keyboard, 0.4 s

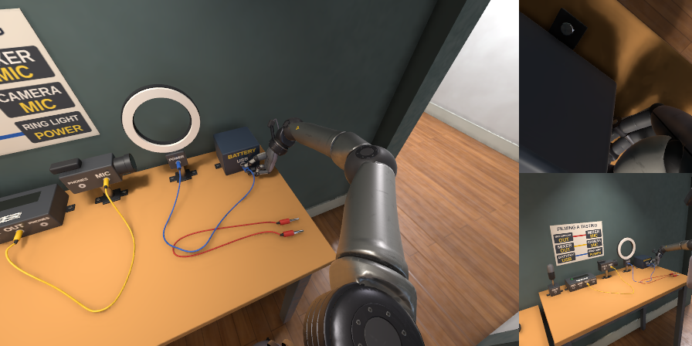R -43 515 523, -95 22 -21, 25 96 -10, 3, tips 15 32 104, 22 49 105, 6 46 105, -9 36 47. Base. Head -40 46. Camera 549, 0 72 70, 100 0 0

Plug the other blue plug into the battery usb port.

> d2 s4 x3 thumb -1 0 0 index 0 1 1 middle 0 -1 -1
